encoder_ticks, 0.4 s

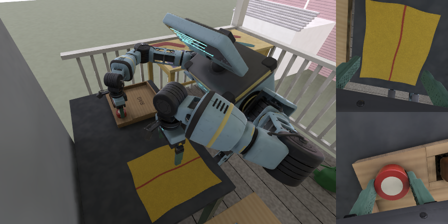R joints 132 38 -97 88 -84 87 -131, 583 -219 51, 1 1 -100, 0 -100 -1, 54. L joints 154 42 -97 97 -66 101 -124, 503 221 226, 0 0 -100, 0 -100 0, 110. Torso joints 298. Base. Camera 664 524 706, -33 -66 -68, -90 44 1
3550,2484,940,3053,1097,3041,561,54,3804,2529,949,3155,1298,3196,639,110,298,0,0,2048

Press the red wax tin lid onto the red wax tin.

3550,2484,940,3053,1097,3041,561,73,3803,2529,949,3156,1298,3196,639,110,298,0,0,2048
